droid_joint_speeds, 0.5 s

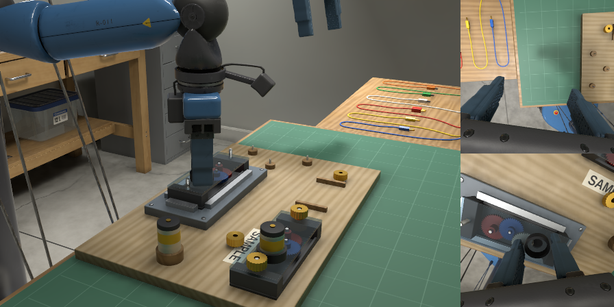R joints 6 -5 104 0 -99 163, 402 -250 69, 0 0 -100, 18 -98 0, 40. L joints -10 24 95 4 -107 155, 592 110 230, 19 -11 -98, -59 -80 -3, 94. Torso joints 831. Base. Camera 501 -938 370, -8 93 -37, 100 8 0

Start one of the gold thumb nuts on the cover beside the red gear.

[-0.01, 0.02, 0.09, 0.00, -0.10, -0.07, 0.56, 0.00, 0.00, 0.00, 0.00, 0.00, 0.00, 0.00, 0.000, 0.000, 0.000, 0.000]
